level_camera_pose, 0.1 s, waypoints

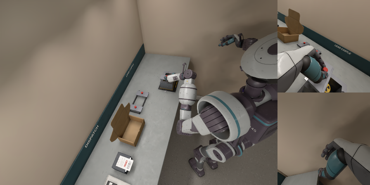R 613 838 1147, -69 54 48, 56 0 83, 43, tips 22 26 153, 34 90 154, 9 89 155. L 111 1039 1000, -29 62 73, 92 -3 39, 5, tips 23 -41 153, 25 -76 155, 9 -56 79. Base. Camera 1204, -13 77 62, 99 17 0
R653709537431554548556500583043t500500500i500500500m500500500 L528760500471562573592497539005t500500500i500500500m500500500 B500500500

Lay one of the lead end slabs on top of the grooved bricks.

R653710537430554547555499583043 L528761500471562573592498538000t510467486i504532486m500501500 B500501501
